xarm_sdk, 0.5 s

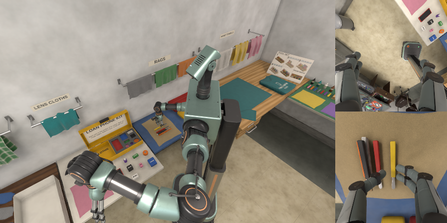R 405 -374 832, -1 1 -100, 74 -67 -1, 21, tips 0 -20 146, 12 19 147, -12 19 147. L 373 520 1396, 0 0 -100, 0 -100 0, 126, tips 0 75 145, 12 -74 147, -12 -74 147. Base. Camera 88 717 2072, 15 -71 -69, -98 -18 -3
right.set_servo_cartesian([404.5, -373.6, 831.9, -179.5, -0.1, 48.0])
right.set_gripper_position(144)
right.move_thumb(0.0, -19.7, 145.7)
right.move_index(11.5, 18.7, 146.9)
right.move_middle(-11.5, 18.8, 146.9)
left.set_servo_cartesian([373.3, 520.0, 1396.1, 179.9, 0.1, 0.0])
left.set_gripper_position(850)
left.move_thumb(0.0, 75.2, 145.4)
left.move_index(11.5, -74.1, 146.5)
left.move_middle(-11.5, -74.1, 146.5)
base.move(0.0, 0.0, 0.0)

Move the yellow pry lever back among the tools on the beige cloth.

right.set_servo_cartesian([408.6, -375.8, 799.8, -180.2, 0.1, 47.0])
right.set_gripper_position(145)
right.move_thumb(0.0, -19.8, 145.6)
right.move_index(11.5, 18.8, 146.9)
right.move_middle(-11.5, 18.9, 146.9)
left.set_servo_cartesian([373.3, 520.0, 1396.0, 179.9, 0.1, 0.0])
